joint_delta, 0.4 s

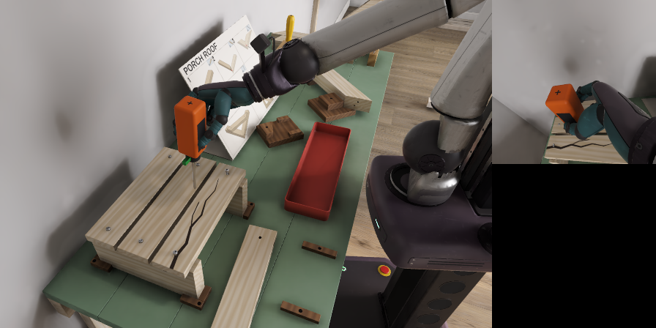R joints 21 -2 18 122 96 16 -38, 545 75 310, 44 68 -58, 85 -53 2, 36, tips 14 19 124, 24 69 125, 7 71 125, -10 43 56, -22 41 51. Torso joints 603. Base. Camera 420 599 721, 3 -74 -67, -100 -5 0

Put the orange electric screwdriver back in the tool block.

R640459427544457577505485t507532491i498484495m499483494r500500500l500500500
